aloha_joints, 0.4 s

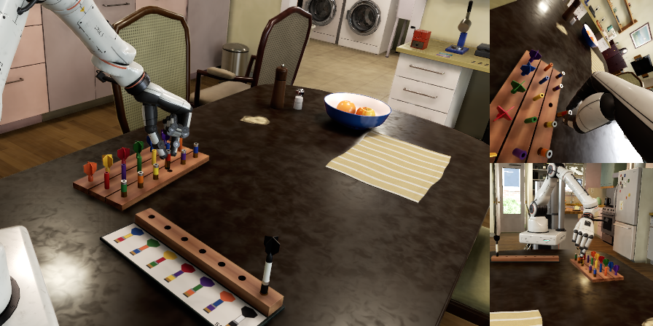R joints -50 33 94 -65 50 59, 574 424 98, 4 -25 -97, 98 17 0, 0, tips 21 49 177, 23 78 178, 9 62 91, -14 59 81, -31 59 73. Torso joints 460. Camera 102 -638 659, 50 74 -45, 85 -51 11
[-0.867, 0.584, 1.636, -1.141, 0.865, 1.023, 0.00, 0.021, 0.049, 0.177, 0.023, 0.078, 0.178, 0.009, 0.062, 0.091, -0.014, 0.059, 0.081, -0.031, 0.059, 0.073, 0.460]

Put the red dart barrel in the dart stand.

[-0.844, 0.350, 1.955, -1.217, 0.794, 1.140, 0.00, 0.022, 0.057, 0.175, 0.024, 0.070, 0.176, 0.009, 0.063, 0.089, -0.015, 0.061, 0.079, -0.030, 0.059, 0.073, 0.460]
